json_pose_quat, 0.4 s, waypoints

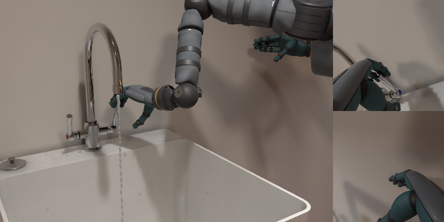R 385 -33 1111, 24 92 -31, 90 -9 42, 96, tips 15 -12 123, 21 106 124, 4 106 125, -13 107 122, -28 104 102. L 392 502 960, 57 27 -77, -74 -24 -63, 66, tips 15 -8 124, 21 -86 126, 5 -93 126, -13 -87 122, -28 -88 110. Camera -514 935 1255, 82 -51 -28, -53 -85 0
{"right": {"position": [0.385, -0.033, 1.111], "rotation": [0.244, -0.513, -0.628, -0.532], "gripper": 0.096, "thumb": [0.015, -0.012, 0.123], "index": [0.021, 0.106, 0.124], "middle": [0.004, 0.106, 0.125], "ring": [-0.013, 0.107, 0.122], "little": [-0.028, 0.104, 0.102]}, "left": {"position": [0.392, 0.502, 0.960], "rotation": [0.292, -0.769, 0.543, -0.167], "gripper": 0.066, "thumb": [0.015, -0.008, 0.124], "index": [0.021, -0.086, 0.126], "middle": [0.005, -0.093, 0.126], "ring": [-0.013, -0.087, 0.122], "little": [-0.028, -0.088, 0.110]}}

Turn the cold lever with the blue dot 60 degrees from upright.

{"right": {"rotation": [0.244, -0.513, -0.627, -0.533]}, "left": {"position": [0.360, 0.502, 0.945], "rotation": [0.294, -0.776, 0.534, -0.164], "gripper": 0.051, "middle": [0.004, -0.080, 0.124], "ring": [-0.012, -0.087, 0.122]}}
